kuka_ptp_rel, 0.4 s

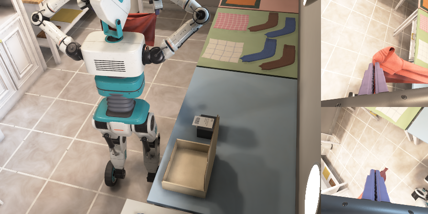R joints 147 50 -95 113 -65 90 136, 405 -176 487, 50 13 -86, -80 -31 -51, 2. L joints 127 57 -75 116 -70 97 -94, 406 197 466, 47 -20 -86, 25 -90 35, 4. Torso joints 375. Base. Camera -1394 -588 1452, 70 17 -69, 18 -98 -7

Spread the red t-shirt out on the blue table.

R: PTP_REL {A1 0.12, A2 0.16, A3 0.10, A4 0.24, A5 0.16, A6 0.02, A7 0.21}
R: GRIP(0.0)
L: PTP_REL {A1 0.17, A2 0.05, A3 0.12, A4 0.20, A5 0.15, A6 0.09, A7 0.19}
L: GRIP(0.0)
SET_base({forward 86.3, left 0.0, turn_left 0.09})
